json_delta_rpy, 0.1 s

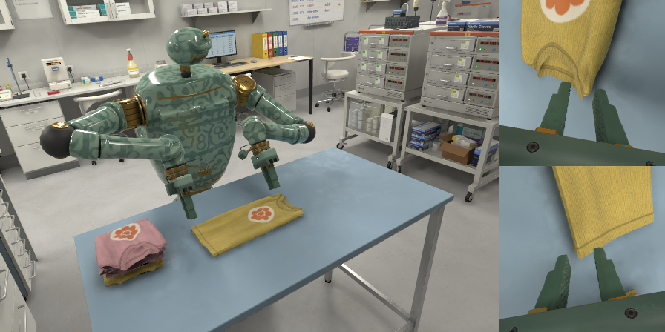R 474 -183 55, 44 1 -90, 90 0 44, 28. L 480 122 54, 52 0 -86, -85 3 -52, 26. Base. Camera 1301 -435 606, -78 45 -43, 52 85 -7

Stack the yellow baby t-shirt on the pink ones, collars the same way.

{"right": {"position": {"x": 0.8, "y": 0.5, "z": 1.8}, "rotation": {"roll": -0.5, "pitch": 0.3, "yaw": 0.8}}, "left": {"position": {"x": 0.3, "y": -0.5, "z": 1.8}, "rotation": {"roll": -0.5, "pitch": 0.3, "yaw": 0.5}}}
